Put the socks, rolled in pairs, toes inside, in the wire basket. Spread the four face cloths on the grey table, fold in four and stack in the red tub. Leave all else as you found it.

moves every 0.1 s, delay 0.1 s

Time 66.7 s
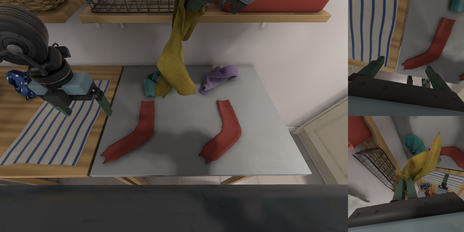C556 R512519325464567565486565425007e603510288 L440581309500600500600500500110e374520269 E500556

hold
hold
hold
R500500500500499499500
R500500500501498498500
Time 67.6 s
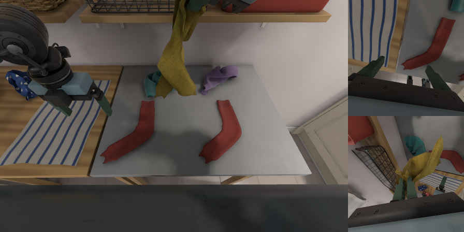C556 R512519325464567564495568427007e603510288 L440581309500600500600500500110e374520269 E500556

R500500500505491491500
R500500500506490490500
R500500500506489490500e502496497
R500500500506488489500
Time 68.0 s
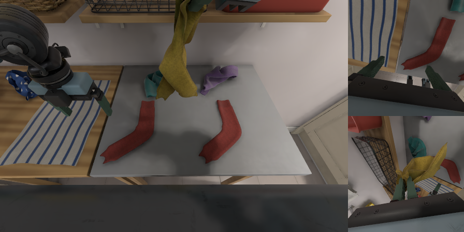C556 R512519325464567564515572433007e604509288 L440581309500600500600500500110e374520269 E500556

R500499500507488489500
R500500500507488489500
R500500500506488489500
R500500500506489489500
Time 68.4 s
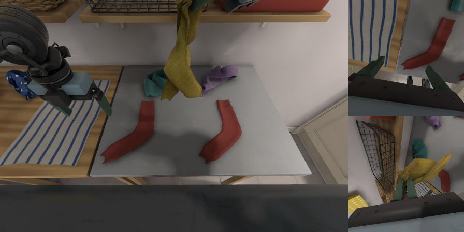C556 R512519325463567564539574445007e604508287 L440581309500600500600500500110e374520269 E500556

R500500500506489489500
R500500500506490490500
R500500500505491491500
R500500500505491492500
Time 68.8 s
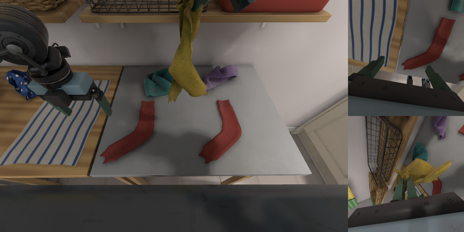C556 R512519325464567564559570460007e604508286 L440581309500600500600500500110e374520269 E500556

R500500500504492493500
R500500500503494495500
R500500500502496496500
R500500500502498497500
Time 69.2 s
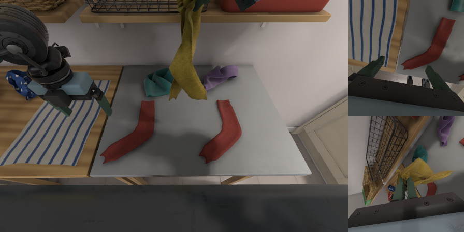C556 R512519326463567564569566470007e604507286 L440581309500600500600500500110e374520269 E500556

R499500500501499499500
hold
R500500500
hold
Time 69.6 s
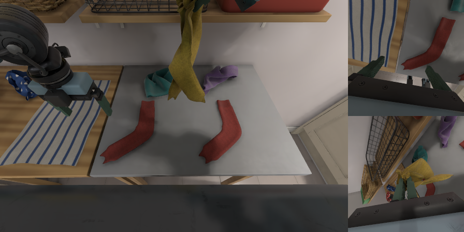C556 R512519326463567564571565472007e604507286 L440581309500600500600500500110e374520269 E500556

hold
hold
hold
hold
hold
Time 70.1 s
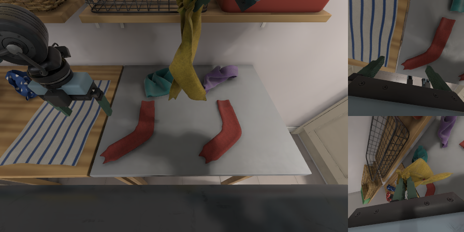C556 R512519326463567564571565472007e604507286 L440581309500600500600500500110e374520269 E500556

hold
hold
hold
hold
hold
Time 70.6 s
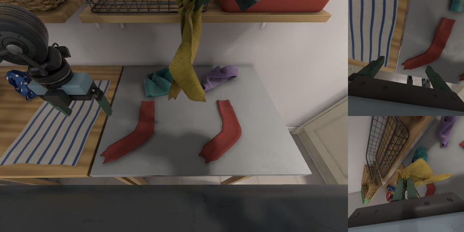C556 R512519326463567564571565472007e604507286 L440581309500600500600500500110e374520269 E500556

hold
R500500501500501500500 L501500500501501500500
R500501503500502500500 L502499501502502500500
R500502506500504500500 L503498502504503499500
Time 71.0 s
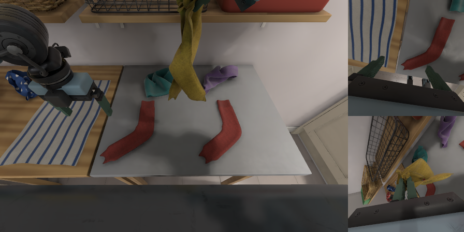C556 R512519326464567565570565471007e604507286 L440581309500600501600500498110e374520269 E500556

R500502508500506500500 L505498503505504499500
R501502509500507500500 L507497503506505498500
R501503510500508500500 L508497504508506498500
R500503511501508500500 L509496505509507498500
